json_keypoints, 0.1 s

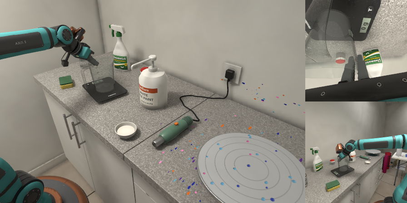R 577 143 145, 65 6 -76, -17 98 -7, 8. Camera 81 -810 575, 57 62 -54, 72 -69 -2
{"arm": {"points": [499.0, 136.1, 235.5, 579.3, 129.3, 145.5, 574.7, 157.0, 143.7]}}

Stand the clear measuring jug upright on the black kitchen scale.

{"arm": {"points": [498.8, 136.0, 231.6, 581.5, 114.5, 142.5, 571.9, 171.7, 138.7]}}
